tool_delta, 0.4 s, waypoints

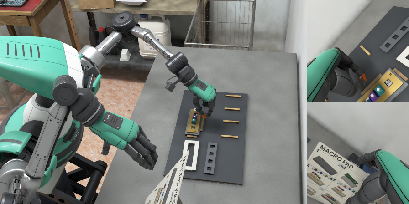R -126 691 630, 0 100 0, 97 0 -24, 96, tips 15 -12 123, 21 106 124, 4 106 125, -13 107 122, -28 104 102. L 91 1006 1094, 1 100 0, -89 1 45, 2, tips 15 -34 124, 16 -58 125, 7 -45 63, -10 -41 57, -21 -41 51. Base. Camera 1077, -6 65 76, 100 10 0

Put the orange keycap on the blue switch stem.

R500500500 L485543506500500469498t501488496i502512496m500500500r500499499l500499500 B500500500
